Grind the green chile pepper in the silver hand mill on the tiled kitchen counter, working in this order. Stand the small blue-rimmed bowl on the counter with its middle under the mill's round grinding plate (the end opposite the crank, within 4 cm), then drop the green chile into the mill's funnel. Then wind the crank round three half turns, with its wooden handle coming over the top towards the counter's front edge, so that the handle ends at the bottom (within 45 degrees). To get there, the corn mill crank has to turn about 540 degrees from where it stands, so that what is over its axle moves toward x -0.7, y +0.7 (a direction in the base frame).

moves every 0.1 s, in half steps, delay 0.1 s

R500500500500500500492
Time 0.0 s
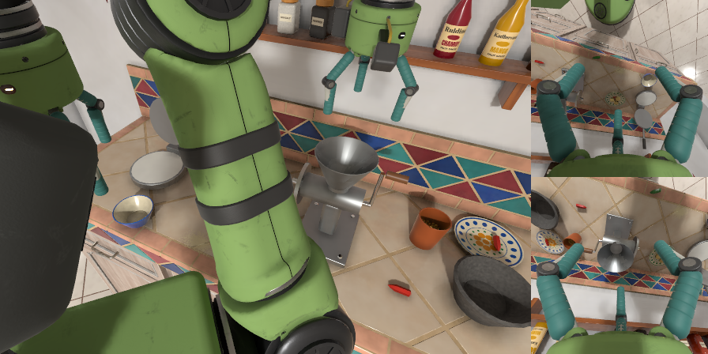C542 R539555352500600500406500466102e488510305 L446556312500600500406500465102e388515278

R506500490498498500500
R513498477496496501489
R528494453490492502500
R543490427486486503494
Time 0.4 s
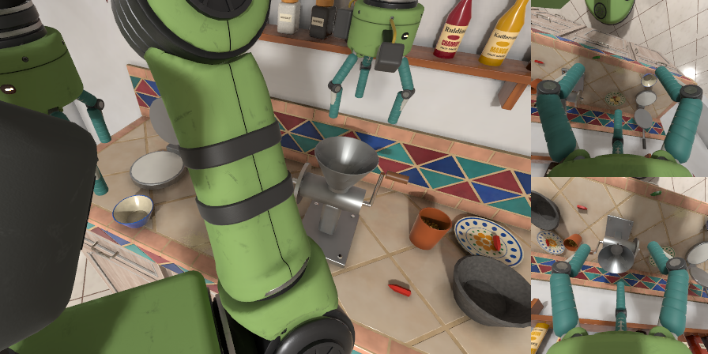C542 R540555349500600498407499464088e489510305 L446556312500600500406500465102e388515278

R555486399480482504500e522490489
R561484380476482503495e519492494
R558482366472482504500e510500508
R548478360468486505494e502506520
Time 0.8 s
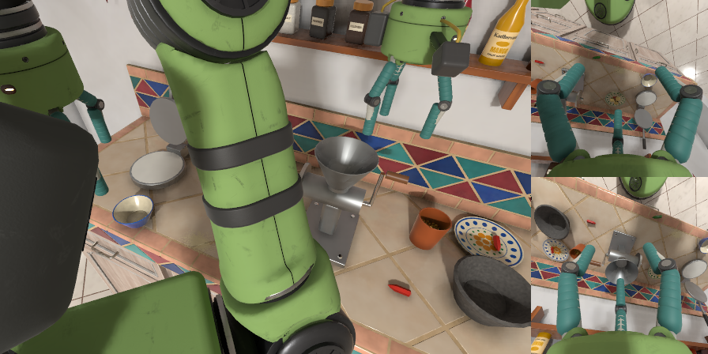C542 R550552329498599485411492455073e492508303 L446556312500600500406500465102e388515277

R532476353465490508500e497510523
R517474350461494509494e494512526
R501472350458500512500e492514528
R485470354454506515495e491516533
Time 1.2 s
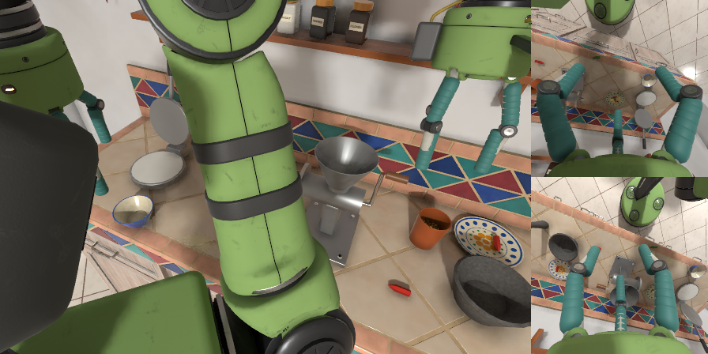C542 R553549309495595469413480454064e491510306 L446556312500600500406500465102e388515277

R469468365453510517500e491522541
R456466379453514521494e492524545
R442466398454518523500e491528549
R431464415456520524500e492534555
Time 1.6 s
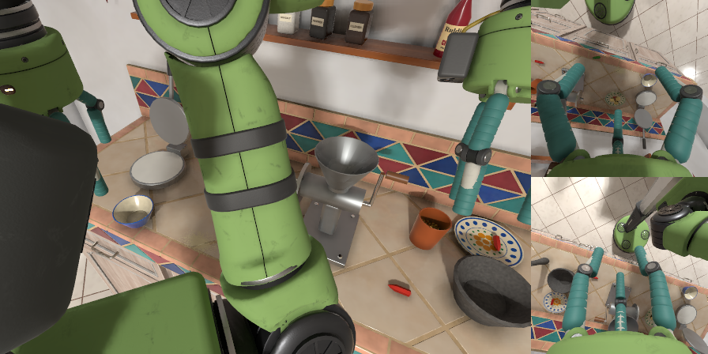C542 R548544289483584448414461467052e490513312 L446556312500600500406500465102e388515277

R419466434459522526500e488544564
R408468449459524528500e485554571
R396470468461526527500e481568580
R383474490463528529497e477584587
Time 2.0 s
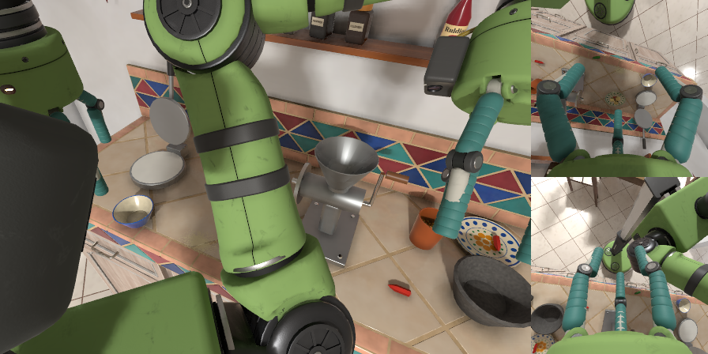C542 R534539279464567435418444487052e488520322 L446556312500600500406500465102e388515277

R372480513467528528500e479618607
R362490535471526527500e491654621
R361506554479524523500e503684622
R364520568484520520500e517704609
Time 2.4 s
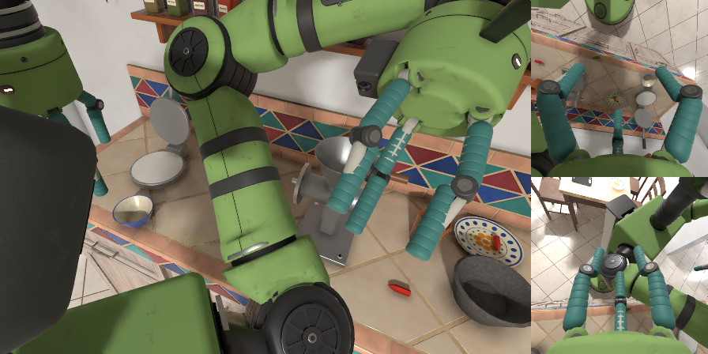C542 R514537282446550432427432508049e485541339 L446556312500600500406500465102e388515277

R372538576491516514500e530710586
R380550578494514512500e543708562
R388566577500510508500e552700537
R396580575503508505500e561690517
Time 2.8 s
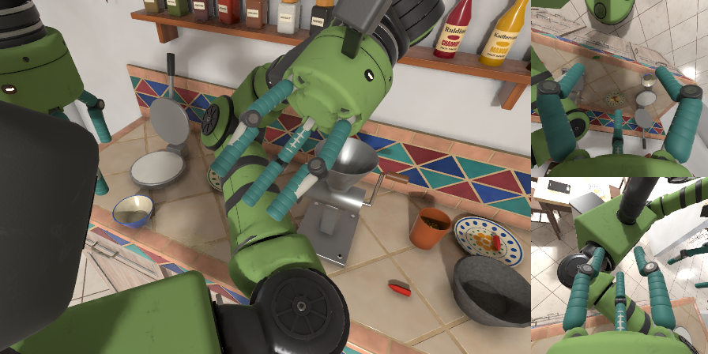C542 R494543294438543435433428516049e490572351 L446556312500600500406500465102e388515277

R403594571509506502500e572682500
R413606567513504501500e583666485
R419612566518500498500e593644475
R424616564523498495500e598620470
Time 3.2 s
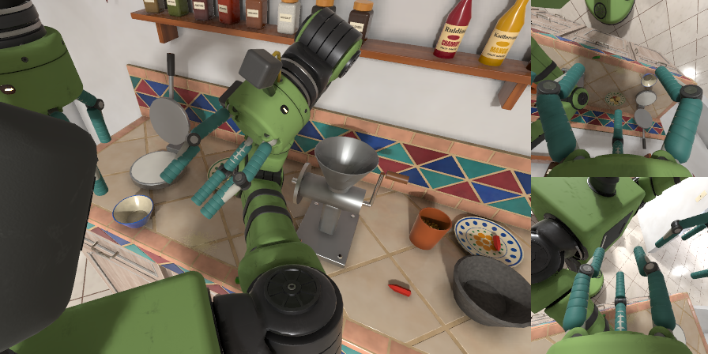C542 R480558305436547438434426513049e501599350 L446556312500600500406500465102e388515277

R425616568529496493500e593590469
R426616570533496492500e582566471
R423614575536496494500e566546475
R421610577539496493500e560526482
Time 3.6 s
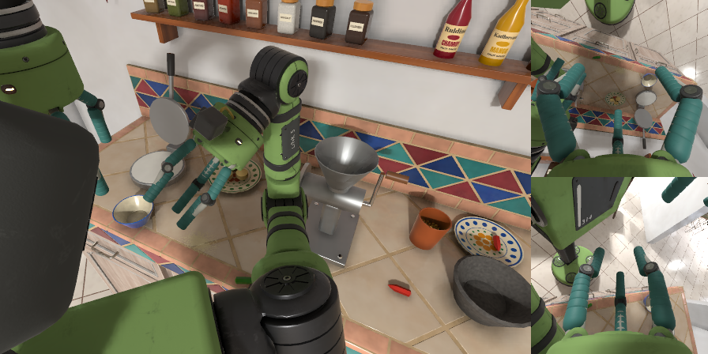C542 R468576316440558445431428499049e514612346 L446556312500600500406500465102e388515277

R420608580542496495500e555508490
R420604580546496494500e555490498
R418604582548498493500e550478503
R416602583552500492500e543466509
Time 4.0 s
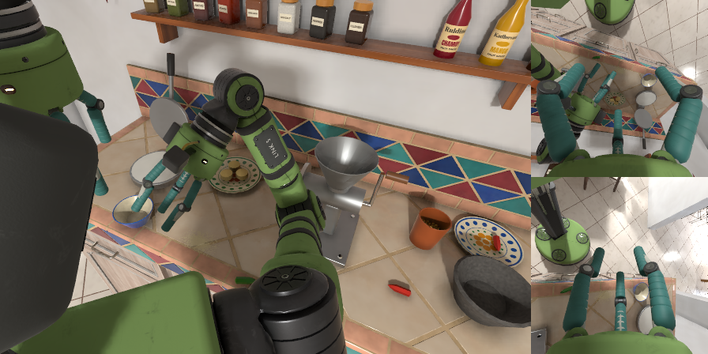C542 R455592328444572458428433481049e522612345 L446556312500600500406500465102e388515277

R414602581552500492500e532458513
R414602581551502490500e509462514
R413602579551502488500
R413602579550500485500
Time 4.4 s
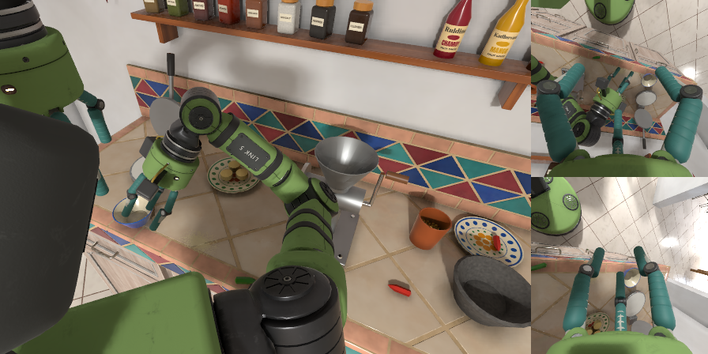C542 R440610342449584482424447462049e524606347 L446556312500600500406500465102e388515277

R415602577549498481500
R416602574548496477500
R420602572546496475500
R424602571545494473500
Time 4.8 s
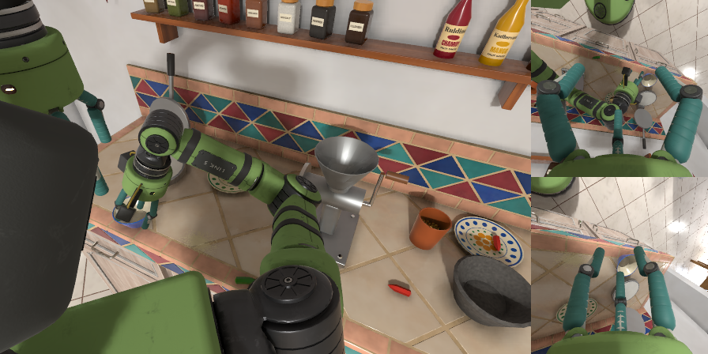C542 R429625352459591500420465451049e513606348 L446556312500600500406500465102e388515277

R428600570543492472500
R432598569542490470500
R434594570540488470500
R435592568540486470500
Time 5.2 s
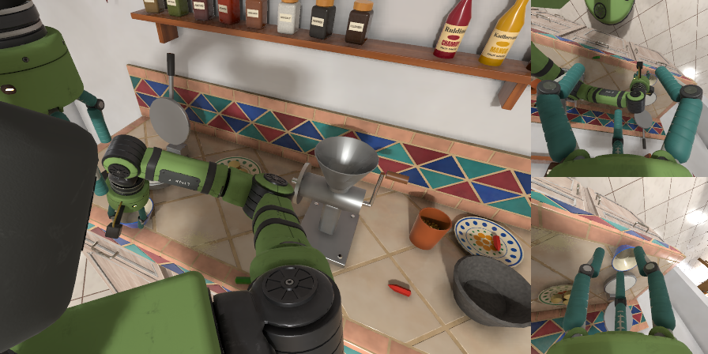C542 R417642365476595522420493440049e500605348 L446556312500600500406500465102e388515277

R441586565539484473500
R445580558535484474500e417504476
R456566549530486479500
R465550537523490484500
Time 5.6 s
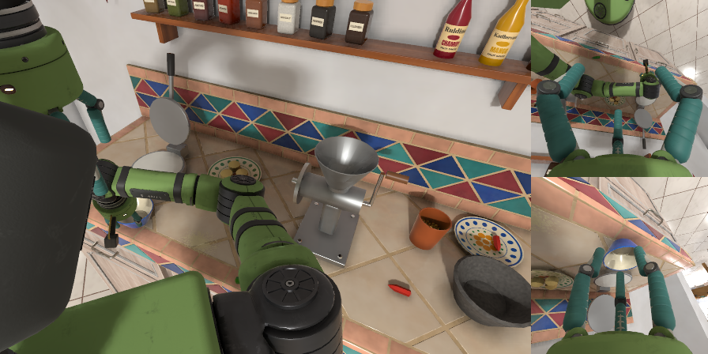C542 R409653373486592535425514435049e487605345 L446556312500600500406500465102e388515277

R479532523516492490500
hold
R495506505
hold
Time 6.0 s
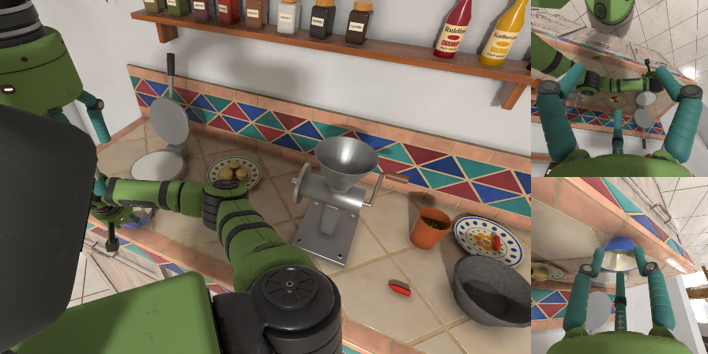C542 R407657376489590541428522434049e482605343 L446556312500600500406500465102e388515277

hold
hold
R497512507
R497526513
R495542522
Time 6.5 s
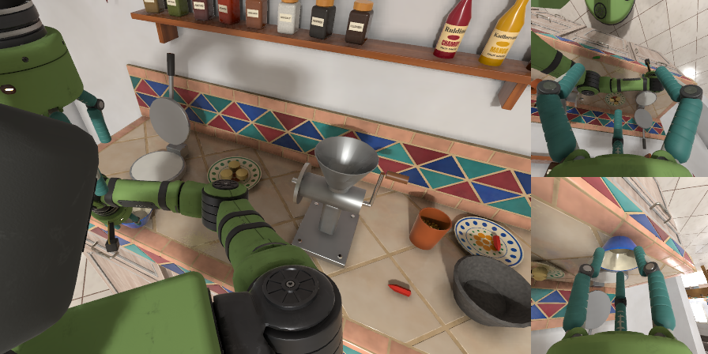C542 R406658377489590542428522434049e482605343 L446556312500600500406500465102e388515277

R494552526
R493558530
R493558530
R494552528
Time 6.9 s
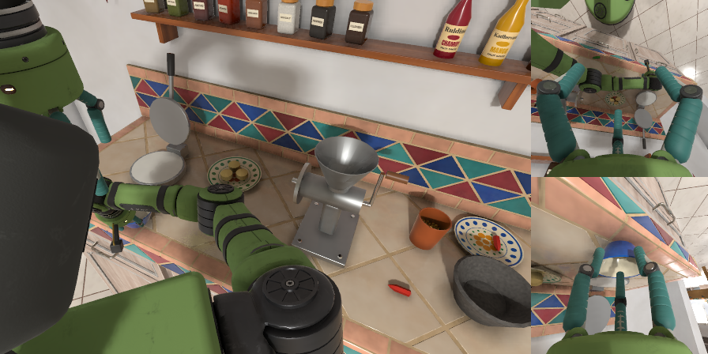C542 R405667381489590541428521434049e479608341 L446556312500600500406500465102e388515277

R495542522
R497526513
hold
R498504502
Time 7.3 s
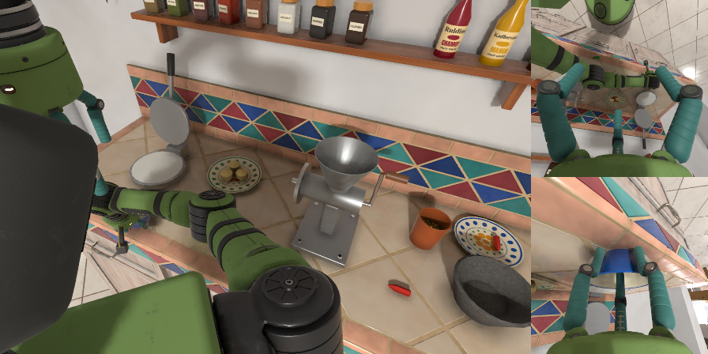C542 R404672384489590541428521434049e476609339 L446556312500600500406500465102e388515277

R500502502500500500460
R500502500500500500460
R500500500500500500460
R500500500500500500472
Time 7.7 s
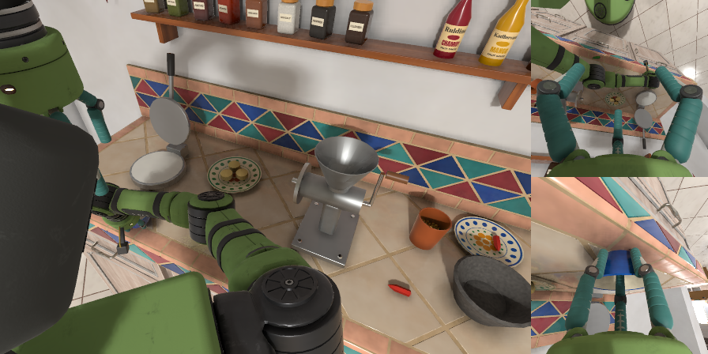C542 R404673384489590541428521434016e476609339 L446556312500600500406500465102e388515277

hold
hold
R500496500
R500482500
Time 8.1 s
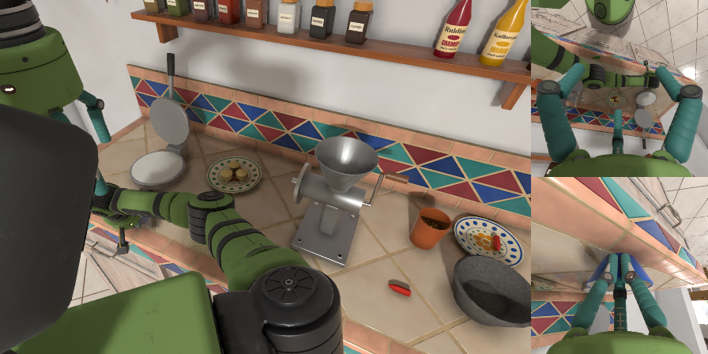C542 R405673384489590541428522434007e476609339 L446556312500600500406500465102e388515277

R500466500
R500454500
R500452498
R500464498
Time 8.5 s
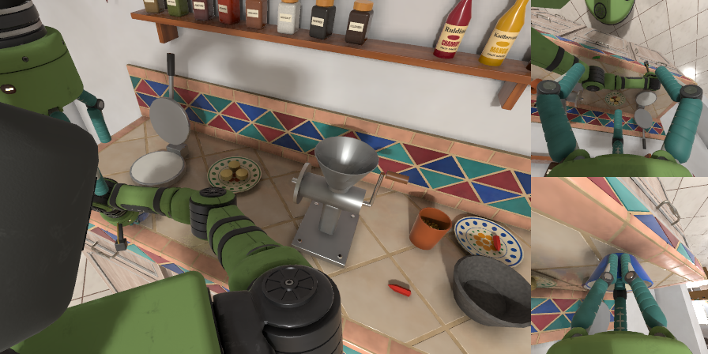C542 R404667384489590541428521434007e477606340 L446556312500600500406500465102e388515277

R500478500
hold
hold
hold
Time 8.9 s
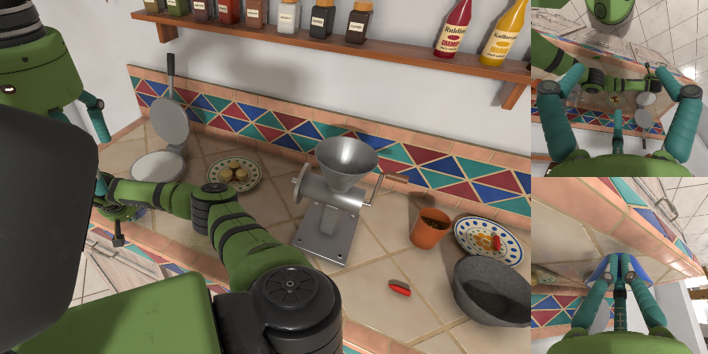C542 R404664384489591541428521434007e478605341 L446556312500600500406500465102e388515277

hold
R516498500502504502500
R535500500502510502500e533514509
R568500503502518500500e559520517
R595500503500526500500
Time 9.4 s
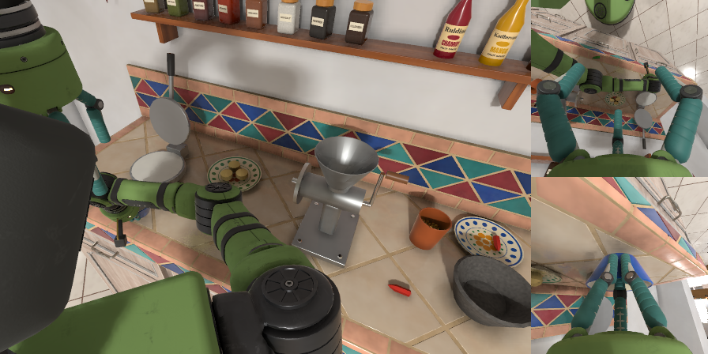C542 R409664384490590542426522437007e482607342 L446556312500600500406500465102e388515277

R622500505500532500500
R639500507500536500500
R647500508500538500500
R651500505500540500500
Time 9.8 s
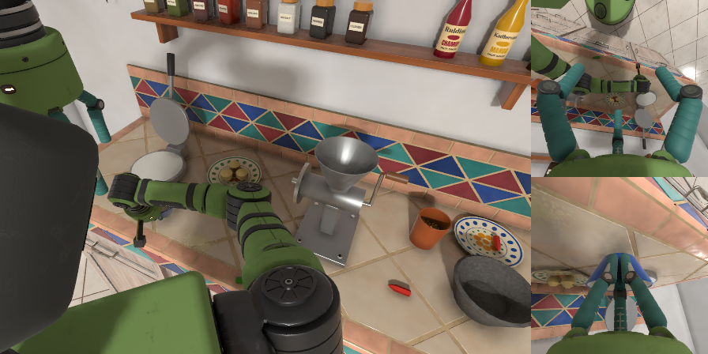C542 R429665385498590543415521451007e498609346 L446556312500600500406500465102e388515277

R651500505500540500500e613512501
R651500505500540498500
R651502507500540498500
R651500507500540498500
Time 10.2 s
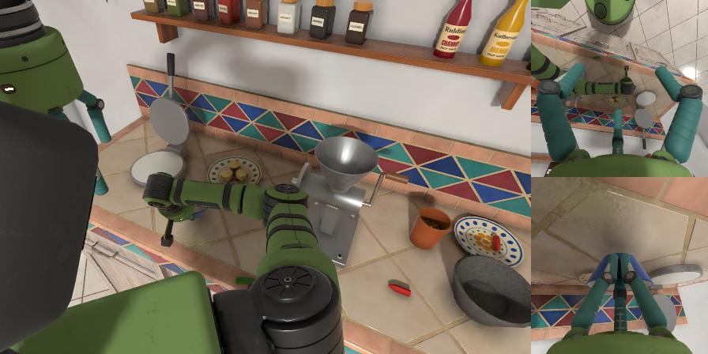C542 R452665386507590543407521470007e516611346 L446556312500600500406500465102e388515277

R651500507500540500500
R653500504500540500500
R651500505500540500500
R651500505500540498500
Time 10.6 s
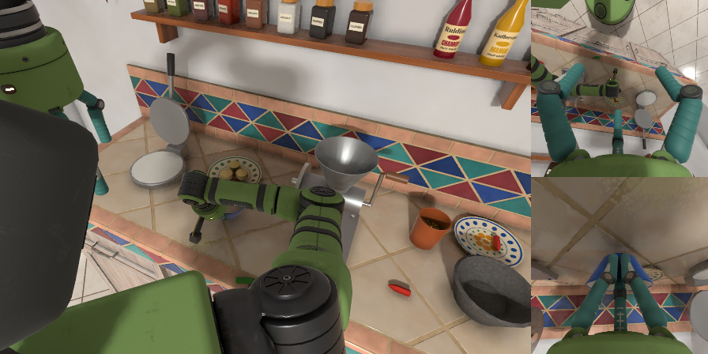C542 R476665387516590540403521491007e534609343 L446556312500600500406500465102e388515278

R649500505500540498500
R645498506500538498500
R630504503500534500500
R609508502502530500500
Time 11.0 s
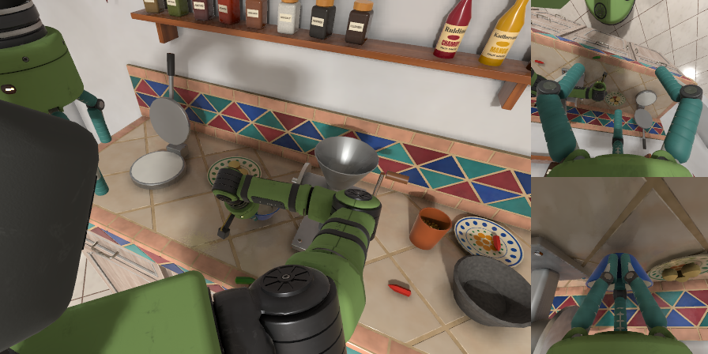C542 R499665388524590535403521512007e548605337 L446556312500600500406500465102e388515278

R578518501502522500500
R549528499
R527534500
R512536499500502498500
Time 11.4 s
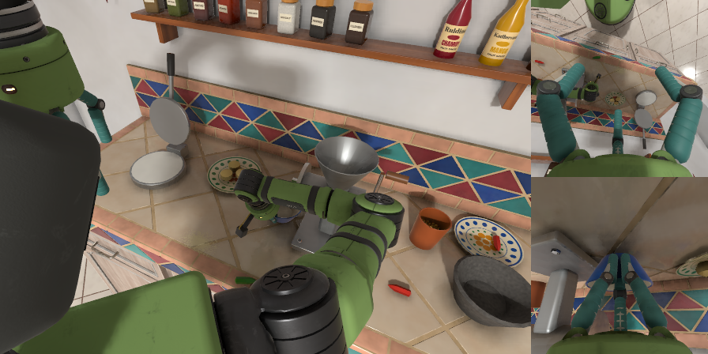C542 R509669388527590533404521521007e553604334 L446556312500600500406500465102e388515277

R506526499
hold
hold
hold
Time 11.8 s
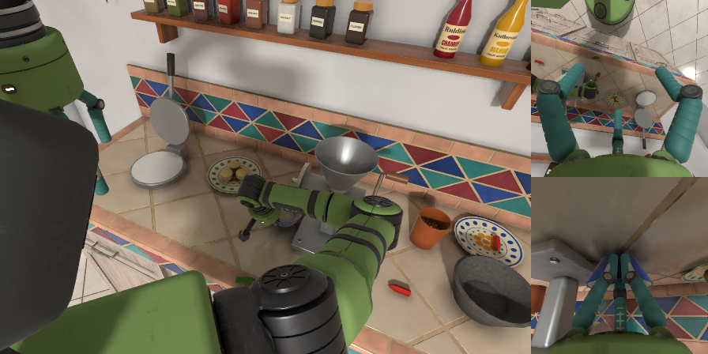C542 R510672388528590533405521521007e553605333 L446556312500600500406500465102e388515277

hold
R498498500500500500533
hold
hold
hold
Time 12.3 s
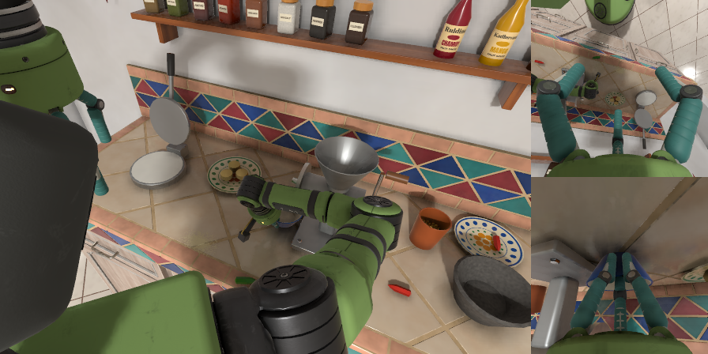C542 R510672388528590533405521521030e553605334 L446556312500600500406500465102e388515277

hold
hold
R500496498
R496486493
R491468488
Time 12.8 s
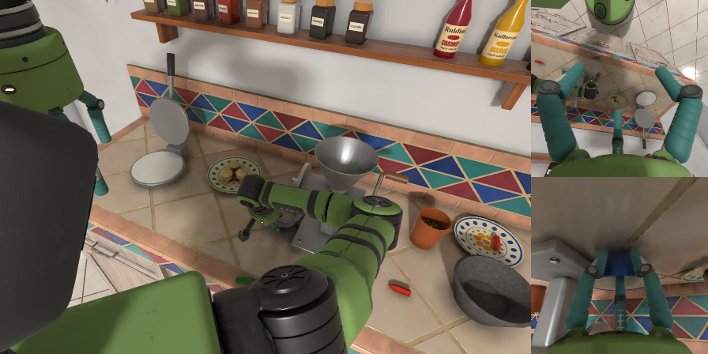C542 R510671387528590533405521521040e553605334 L446556312500600500406500465102e388515278

R483448481e504492501
R480434476
R478428474
R480434476
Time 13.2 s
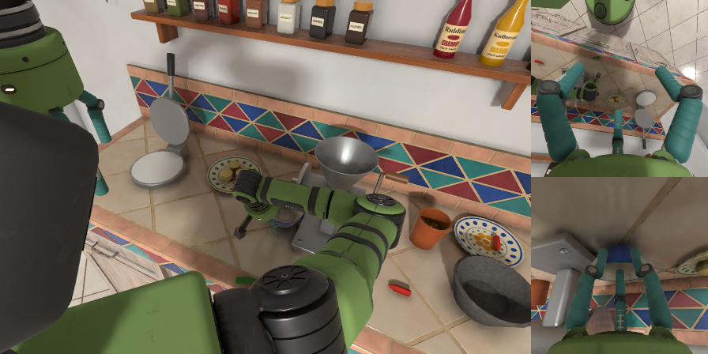C542 R507663384527590533405521521040e554603334 L446556312500600500406500465102e388515278

R485448481
R491464486
hold
hold
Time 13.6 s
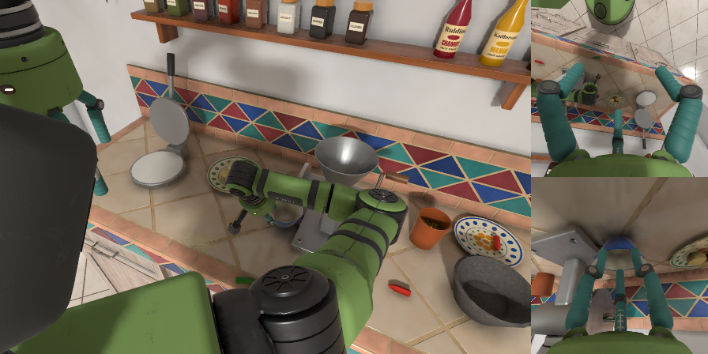C542 R505655381527590533405521521040e554602335 L446556312500600500406500465102e388515278

hold
hold
R493500487497502503500
R487500468494508508505
R476500440489514513500
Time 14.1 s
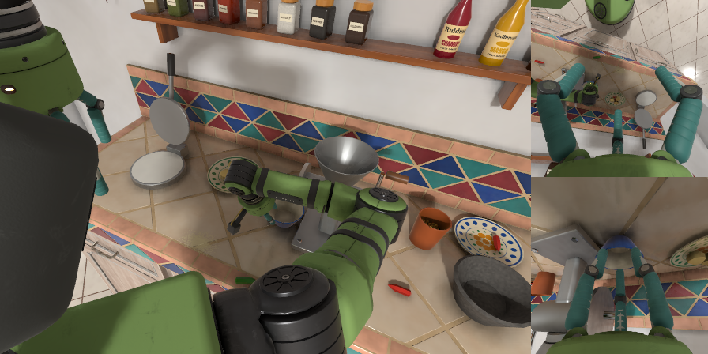C542 R505655381527591532405521522040e553602335 L446556312500600500406500465102e388515277

R468500415484520518506
R459498392481524523500
R454498379478528528504
R450502370476530528500
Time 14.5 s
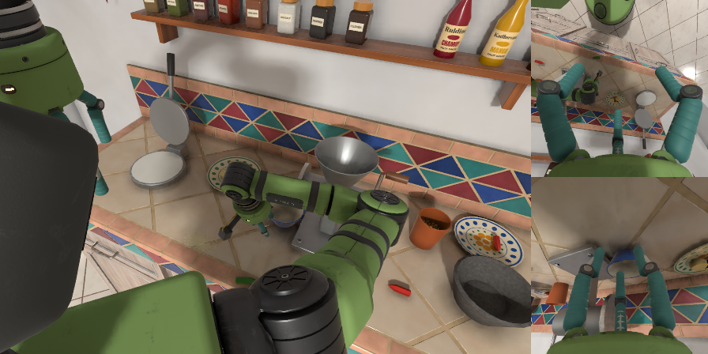C542 R499655368520595522406513530051e555603333 L446556312500600500406500465102e388515278

R450508370476530528500
R457518391475528526500
R467526417477524524500
R478528450482520520500
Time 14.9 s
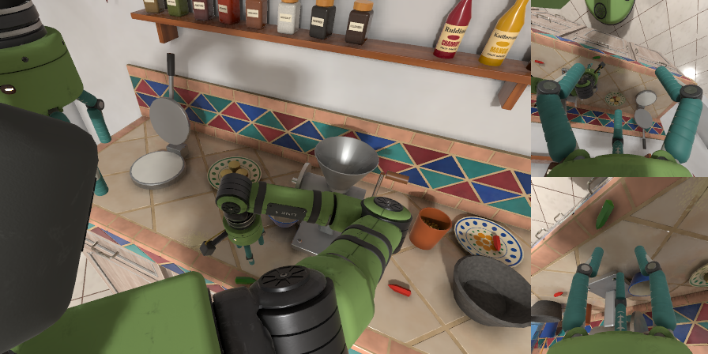C542 R492656348508599508410504544053e556605331 L446556312500600500406500465102e388515278

R490528474487516515503
R495520489
hold
hold
